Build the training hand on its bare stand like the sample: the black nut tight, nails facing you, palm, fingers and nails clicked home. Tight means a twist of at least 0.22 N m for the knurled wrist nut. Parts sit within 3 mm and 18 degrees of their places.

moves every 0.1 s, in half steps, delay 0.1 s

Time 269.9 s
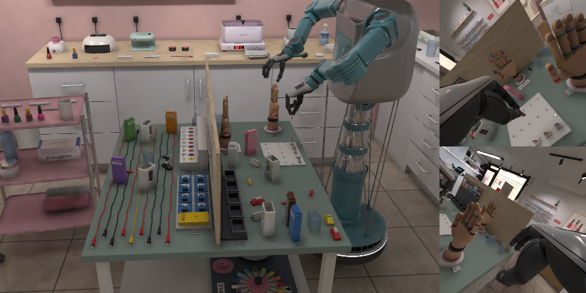C527 R568679794474589463418459461058t515510624i521583625m504583625e632615879 L578684702494600500599506508000t515458624i518447626m506456565e613618633

L487418569499498504500e436484561
L486420570499498507500e438482568
L483424573499496507500m500499499e438482576
L482432580500496506500e442484587
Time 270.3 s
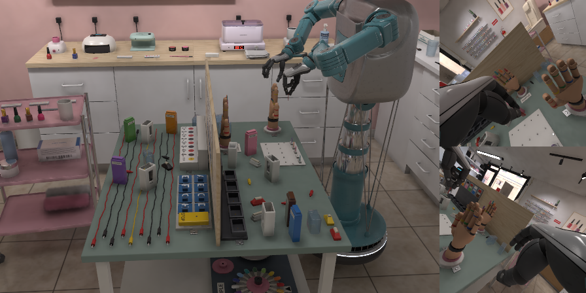C527 R568679794474589463418459461058t515510624i521583625m504583625e632614879 L575667717489599499599511510000t515458624i518447626m506456563e600615645

L483448589499496504500e444486600
L481464598499496504500e447468611
L478482603500498506500e455452618
L478498603500498506500e469466614
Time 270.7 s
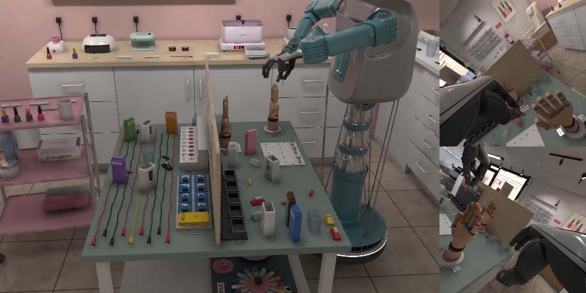C527 R568679794474589463418459461058t515510624i521583625m504583625e632614879 L571657736486599498598514513000t515458624i518447626m506455562e588610666

L480514595499498504500e484496600
L484526579
L489536555500500503500
L495540530
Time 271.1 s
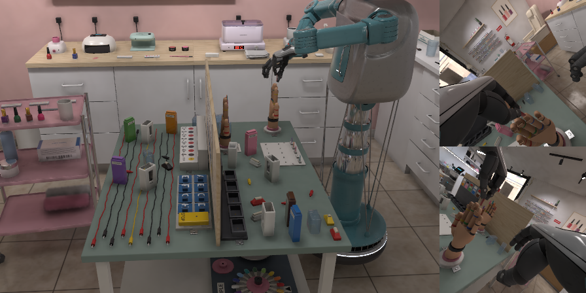C527 R568679794474589463418459461058t515510624i521583625m504583625e632614879 L568661754484599497598516514000t515458624i518447626m506455562e584607687

L498530511
L499514501
Lt503489496
hold
